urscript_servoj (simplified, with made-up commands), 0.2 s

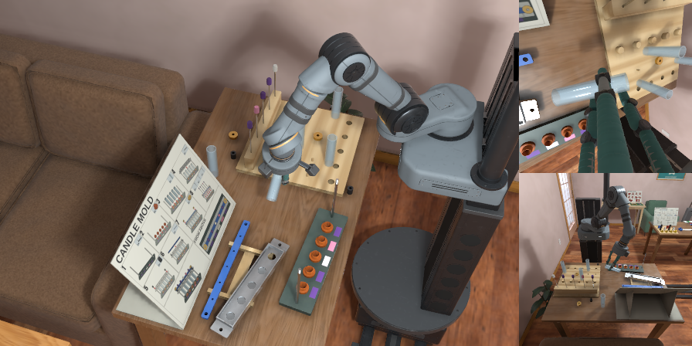R joints -38 2 32 120 -44 50 21, 465 178 155, 8 -38 -92, 47 -80 37, 42. Torso joints 795. Base. Camera 241 1234 1498, 16 -60 -78, -97 -25 -1
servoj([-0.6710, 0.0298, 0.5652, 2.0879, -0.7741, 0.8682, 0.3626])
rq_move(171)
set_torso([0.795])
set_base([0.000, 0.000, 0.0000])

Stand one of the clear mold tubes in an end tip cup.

servoj([-0.7609, -0.0195, 0.6102, 2.0606, -0.9093, 1.0482, 0.4579])
rq_move(187)
